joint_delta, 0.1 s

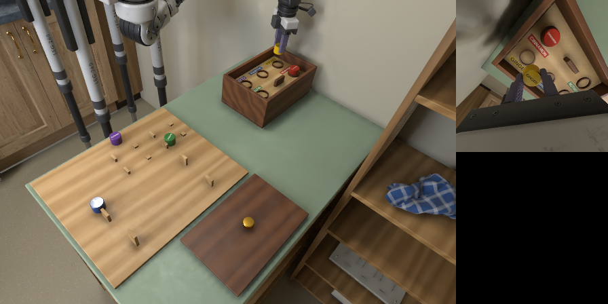R joints -97 103 78 101 75 99 -62, 586 343 174, 0 -1 -100, 82 -57 0, 35. Torso joints 624. Base. Camera 1053 -613 770, -37 54 -76, 78 62 7

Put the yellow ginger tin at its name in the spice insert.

R498477530496534476518497
